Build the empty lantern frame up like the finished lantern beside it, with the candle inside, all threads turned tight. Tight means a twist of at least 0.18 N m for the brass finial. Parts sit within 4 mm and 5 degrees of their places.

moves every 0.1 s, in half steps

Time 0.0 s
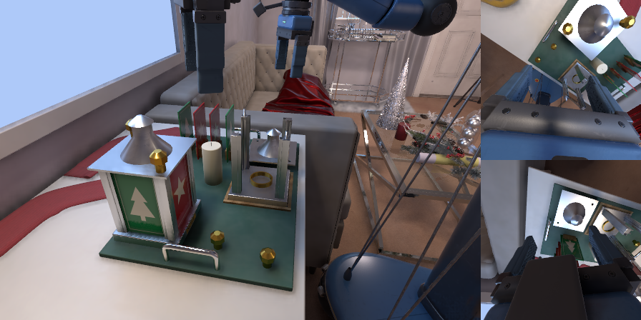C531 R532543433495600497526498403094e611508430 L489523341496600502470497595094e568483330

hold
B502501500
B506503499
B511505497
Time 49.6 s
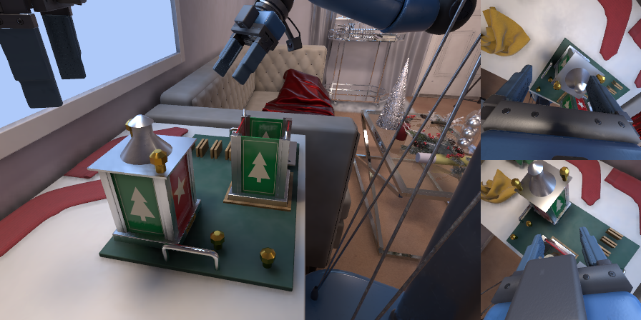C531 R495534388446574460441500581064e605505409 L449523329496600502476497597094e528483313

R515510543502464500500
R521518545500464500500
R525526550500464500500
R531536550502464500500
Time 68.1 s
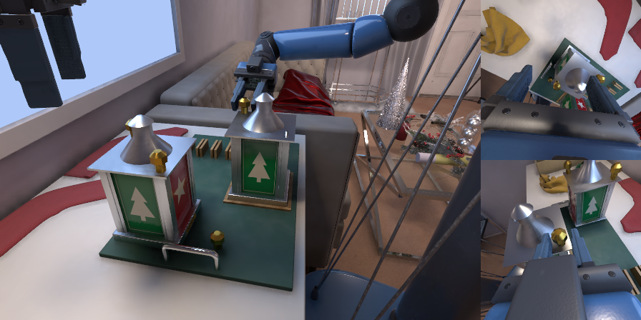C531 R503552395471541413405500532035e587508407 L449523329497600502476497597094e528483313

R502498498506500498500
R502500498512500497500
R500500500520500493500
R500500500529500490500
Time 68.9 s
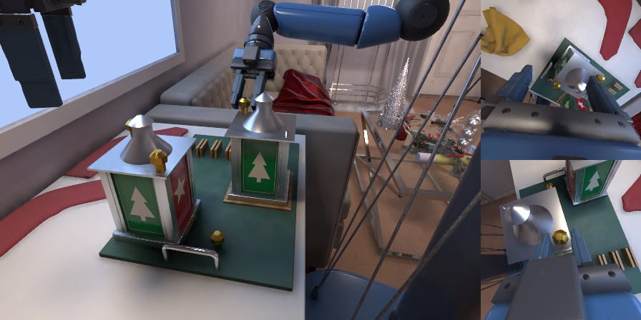C531 R503552395479574436405500532035e591508406 L449523329497600502476497597094e528483313

R500500502533500490500
R500500502535500490500
R502502500535500488500
R502502500533500488500
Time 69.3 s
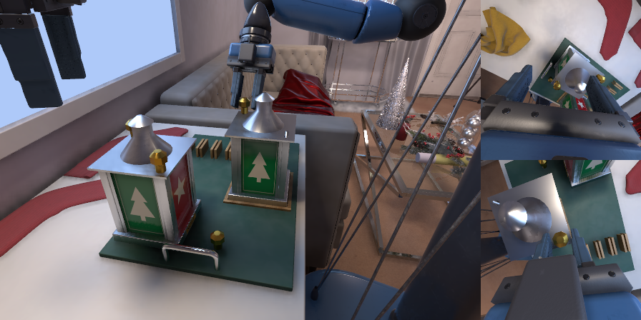C531 R503553395486590458405500532035e591508408 L449523329497600502476497597094e528483313

R500500502533500488500
R500500502535500488500
R500500502535500488500
R502500500533500490500
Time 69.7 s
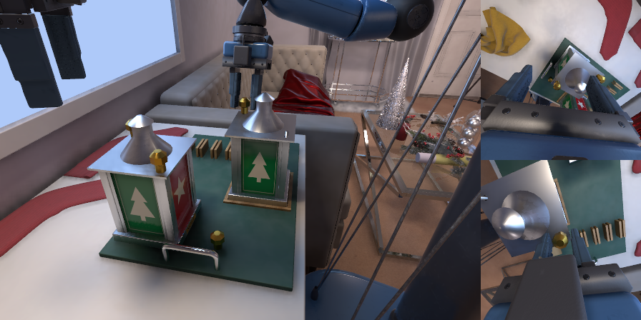C531 R503553395494598483405500533035e586508410 L449523329497600502476497597094e528483313

R502500500529500492500
R500500500523500491500
R500500502516500493500
R500500502510492497500
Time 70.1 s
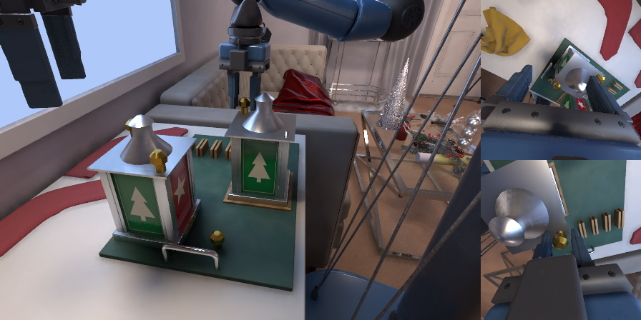C531 R503553396499600499405500532035e581508409 L449523329497600502476497597094e528483313

R502500500506456498500
R502500500502418500500
R500498500500400500500
R500498500500398500500
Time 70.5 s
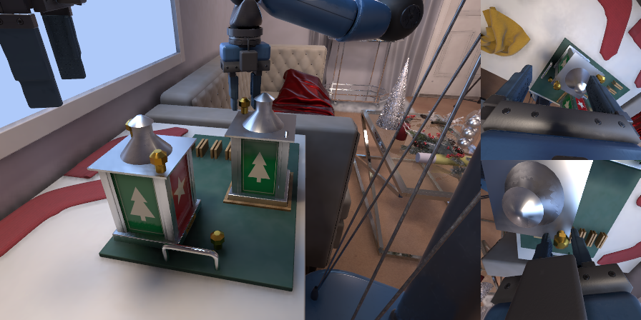C531 R503553396500600500404500471035e581508409 L449523329497600502476497597094e528483313

R500500500500398500500
R500500500500398500500
R500500500500398500500
R500500500500404500500
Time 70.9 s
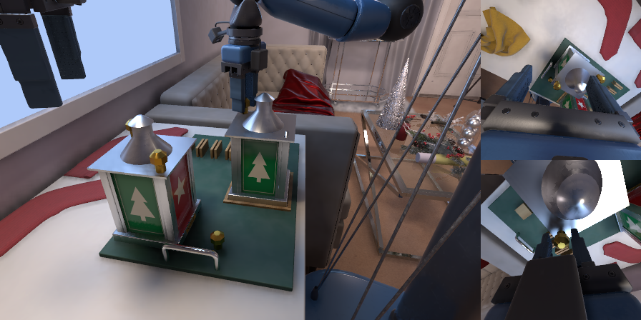C531 R503553396500600500452500412035e581508409 L449523329497600502476497597094e528483313

R502500500500440500500
hold
R500498500500498500500
R500498500500500500480
hold
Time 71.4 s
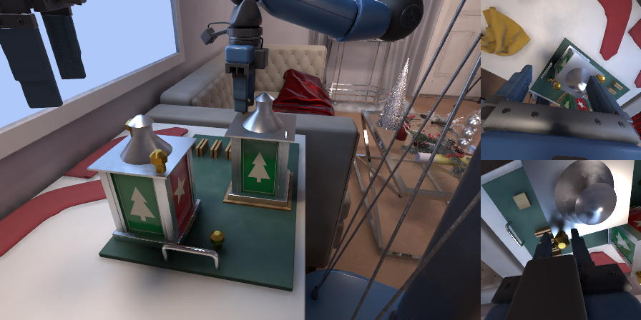C531 R503553396500600500468500405035e581508409 L449523329497600502476497597094e528483313

hold
hold
hold
hold
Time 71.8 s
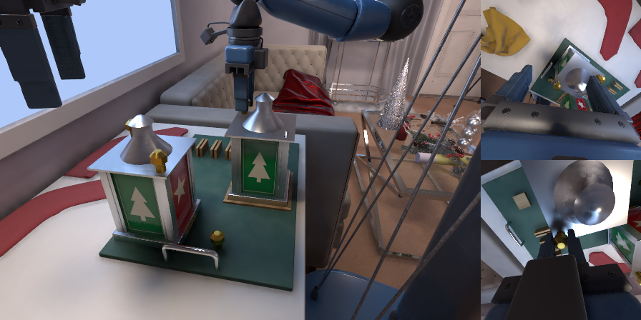C531 R503553395500600500468500405024e581508409 L449523329497600502476497597094e528483313

R502500500500508500500
R500500500500544500500
R500500500498584500500
R502500500500602500500
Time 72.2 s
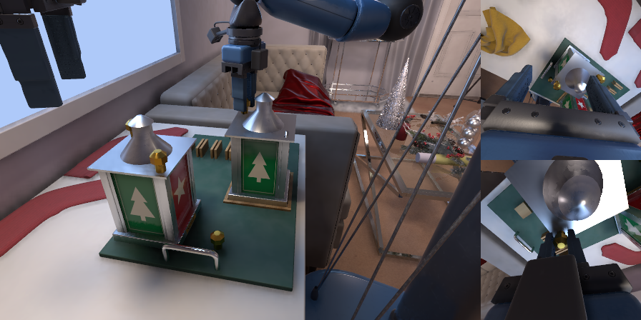C531 R503553395500600500439500421024e581508409 L449523329497600502476497597094e528483313

R500500500500604500500
R500500500498604500500
R500500500500604500500
R500500500500604500500
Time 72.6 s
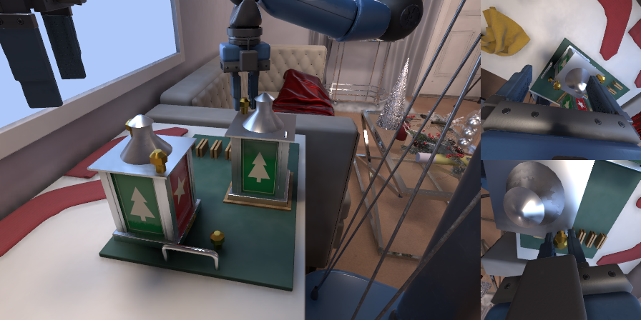C531 R503553395500600500401500489024e581508409 L449523329496600502476497597094e528483313

R500500500500604500500
R500500500500604500500
R500500500500606500500
R500500500500606500500
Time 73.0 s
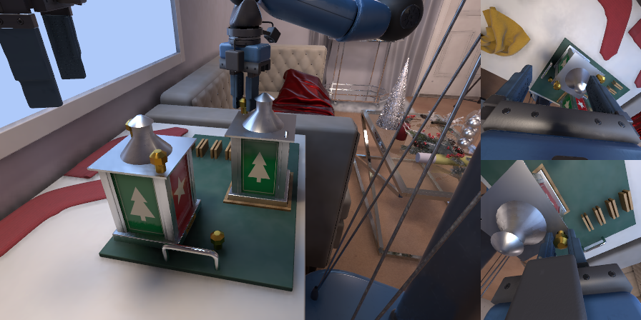C531 R503553395500600500423500564024e581508409 L449523329496600502476497597094e528483313

R500500500500604500500
R500500500500604500500
R500500502500604500500
R500500502500604500500
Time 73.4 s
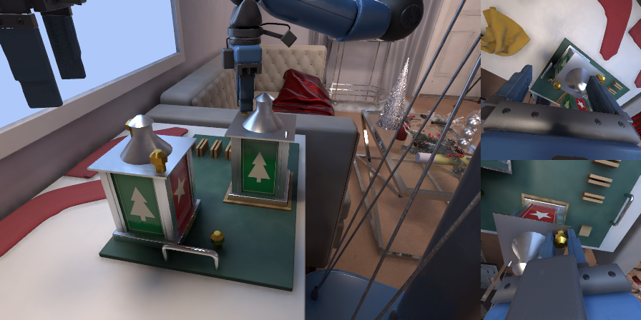C531 R504553395500600500491500600024e581508409 L449523329496600502476497597094e528483313

R500500502502604500500
R498500502500604500500
R500500502500606500500
R500500502502606500500
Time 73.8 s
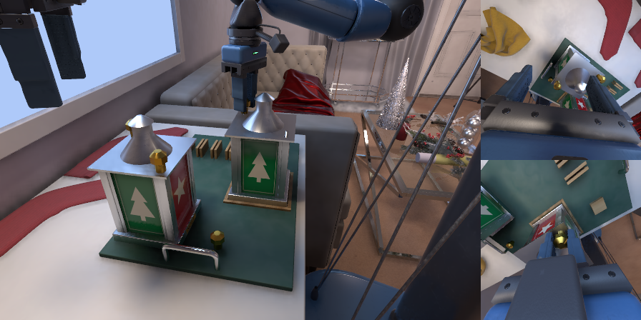C531 R503553395500600500566500575024e581508409 L449523329496600502476497597094e528483313

R500500502500604500500
R500500502500604500500
R500498502500604500500
R500498502500604500500
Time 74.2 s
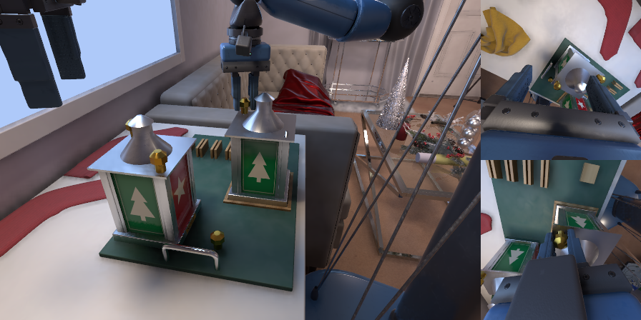C531 R503553395500600500600500506024e581508409 L449523329497600502476497597094e528483313

R500498502500604500500
R500498502500606500500
R500498502500606500500
R500498502500604500500
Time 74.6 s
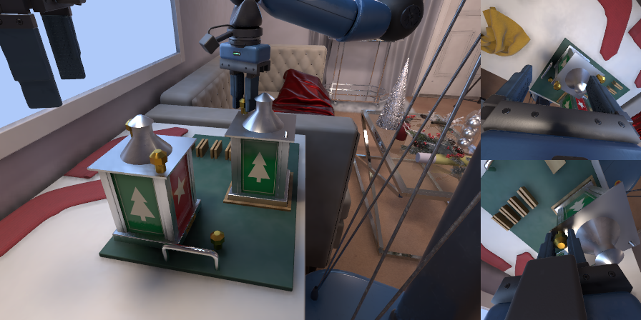C531 R503553395500600500573500432024e581508409 L449523329497600502476497597094e528483313

R500498502500596500500
R502498502500560500500
hold
R502498502500504500500
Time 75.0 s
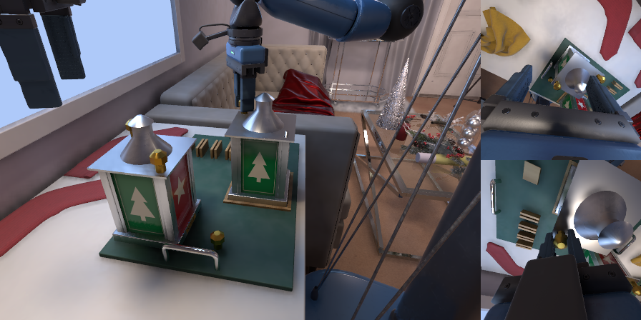C531 R503553395500600500535500406024e581508409 L449523329497600502476497597094e528483313

hold
hold
R502498502500498500511
hold
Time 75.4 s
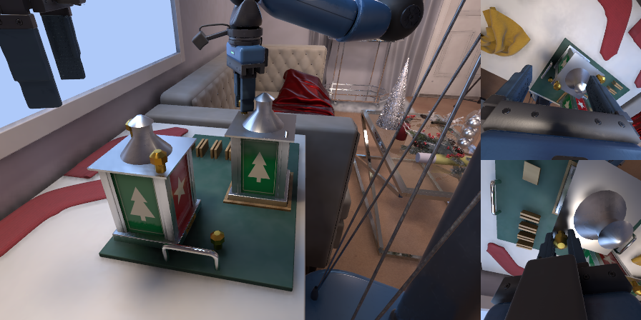C531 R503553395500600500534500406025e581508409 L449523329497600502476497597094e528483313

hold
hold
R500500500500492500500
R500500498500454500500
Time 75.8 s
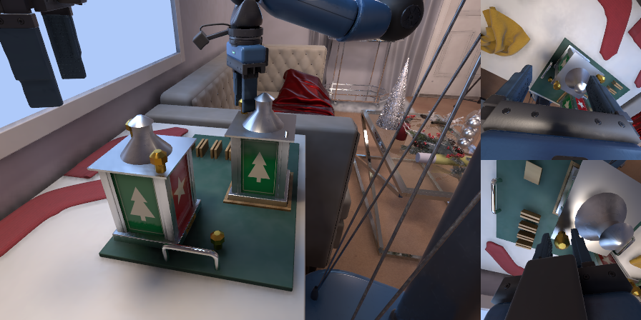C531 R503553396500600500541500409035e581508409 L449523329496600502476497597094e528483313

R500500498500412500500
R500500500500394500500
R500500500500392500500
R500498500500390500500
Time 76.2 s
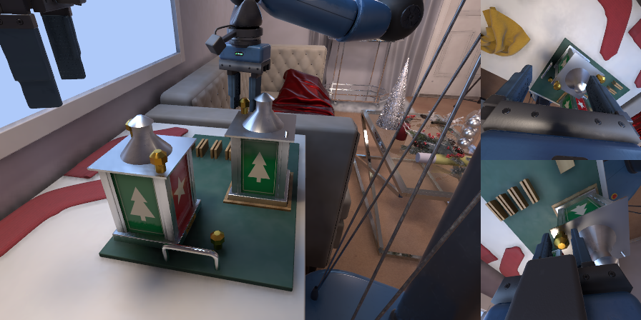C531 R503553395500600500594500466035e581508409 L449523329497600502476497597094e528483313

R500498500500390500500
R500500500500390500500
R500500500500390500500
R500500500500392500500
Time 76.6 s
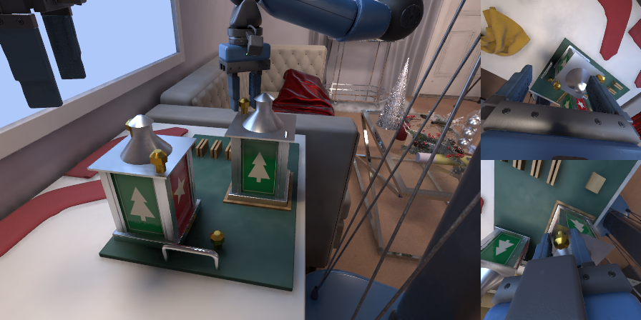C531 R503553396500600500588500547035e581508409 L449523329497600502476497597094e528483313

R500498500500392500500
R502498500500390500500
R502500500500390500500
R500500500500392500500
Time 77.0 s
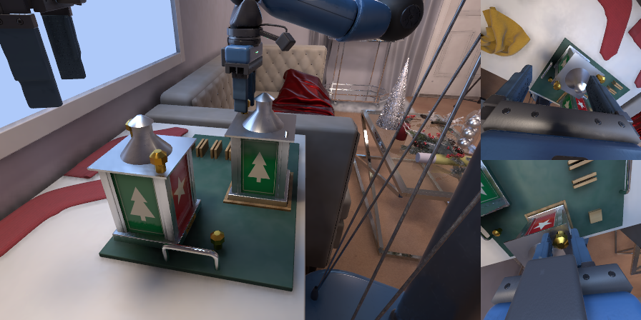C531 R503553395500600500524500597035e581508409 L449523329497600502476497597094e528483313

R500500500502392500500
R500500500502390500500
R500500500500390500500
R500498500500392500500
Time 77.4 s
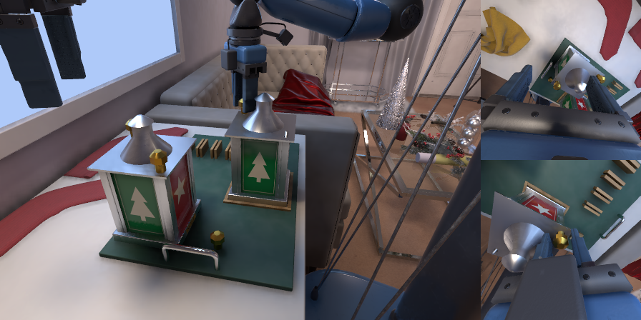C531 R503553396500600500444500583035e581508409 L449523329497600502476497597094e528483313

R502498500500392500500
R502500500500390500500
R500500500500390500500
R500500500500390500500
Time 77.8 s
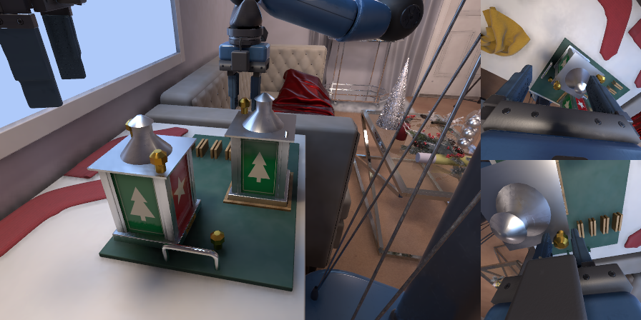C531 R503553396500600500401500514035e581508409 L449523329497600502476497597094e528483313

R500500500500392500500
R500500500500392500500
R500498500500390500500
R500498500500390500500
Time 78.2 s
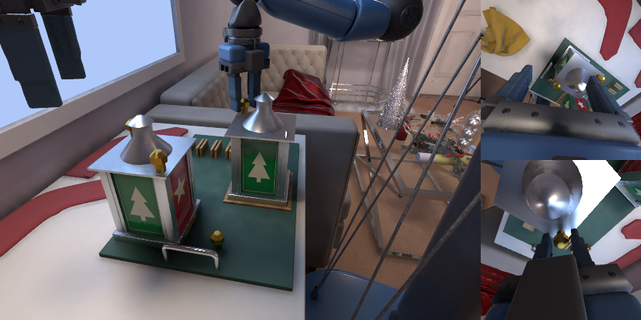C531 R503553396500600500423500436035e581508409 L449523329497600502476497597094e528483313

R500500500500398500500
R500500500500438500500
R500498500500478500500
hold
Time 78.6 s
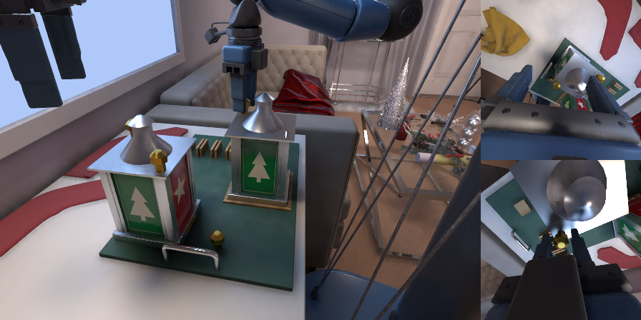C531 R503553396500600500454500411035e581508409 L449523329497600502476497597094e528483313

R502500500500500500480
hold
hold
hold
hold
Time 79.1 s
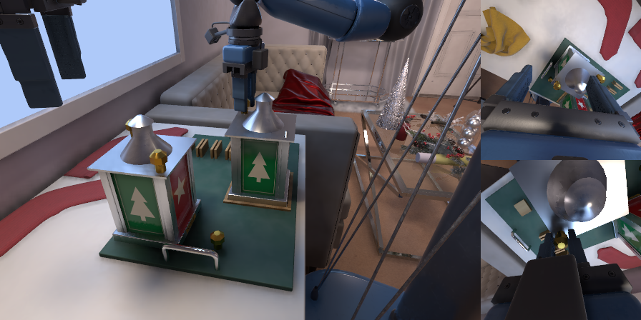C531 R503553396500600500454500411025e581508409 L449523329497600502476497597094e528483313

hold
R500500500500508500500
R500500500500548500500
R500500500500588500500
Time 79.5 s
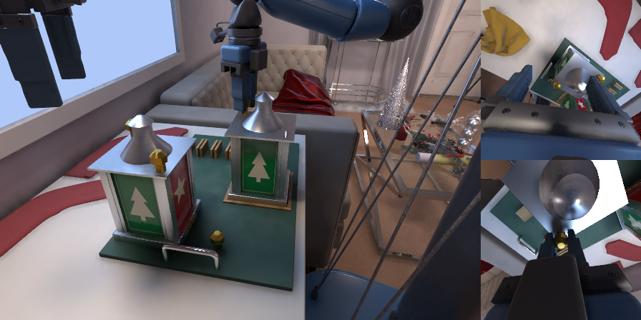C531 R503553396500600500433500426024e581508409 L449523329496600502476497597094e528483313

R500500500500606500500
R500500500500608500500
R500500500500608500500
R500500500500610500500
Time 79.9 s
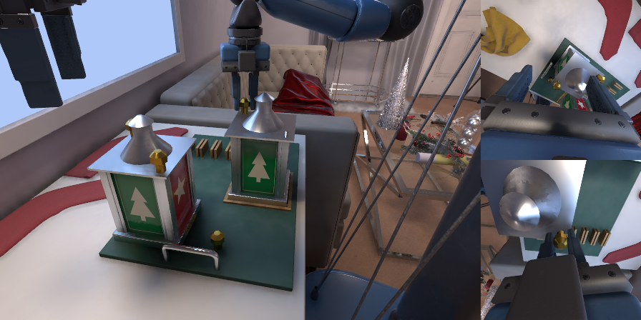C531 R503553396500600500400500499024e581508409 L449523329497600502476497597094e528483313

R500500500500610500500
R500500500500610500500
R500498500500608500500
R500498500500608500500
